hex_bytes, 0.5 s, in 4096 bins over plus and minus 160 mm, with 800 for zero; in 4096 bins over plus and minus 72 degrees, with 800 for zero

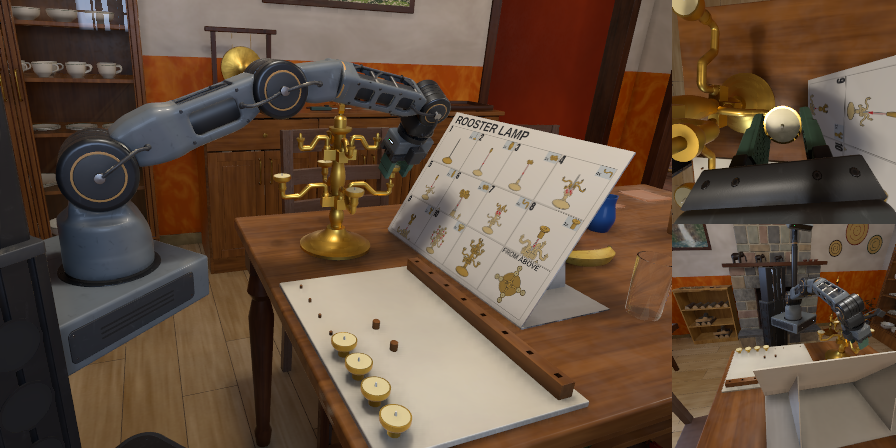R 146 260 1092, -27 86 44, 87 2 50, 38. Base. Camera 1211, 1 35 94, 100 -4 0

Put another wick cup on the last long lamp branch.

7B4807881800800800FFF800800800
